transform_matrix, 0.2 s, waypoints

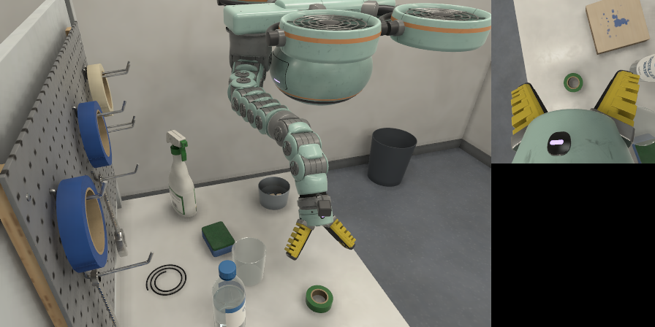R 277 616 162, 3 59 -81, 100 -5 1, 87. Camera 575 1078 736, -23 -80 -55, -96 28 0
matrix: 0.036 0.999 0.034 0.277 0.807 -0.049 0.589 0.616 0.590 0.007 -0.808 0.162; gripper: 0.087

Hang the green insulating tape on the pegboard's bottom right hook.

matrix: 0.035 0.999 0.034 0.277 0.807 -0.049 0.588 0.616 0.589 0.007 -0.808 0.137
